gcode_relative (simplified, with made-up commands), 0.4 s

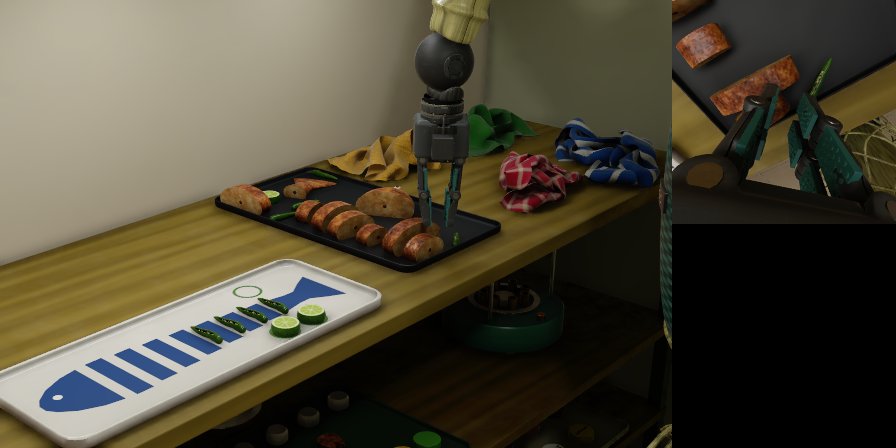R 500 -249 70, 0 1 -100, -98 -18 -1, 22. Base. Camera 353 1331 656, 18 -92 -36, -98 -19 0

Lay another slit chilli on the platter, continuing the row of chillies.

G91 G1 X-24.2 Y-36.6 Z-10.8 A0.0 B0.2 C-6.8 S21.8
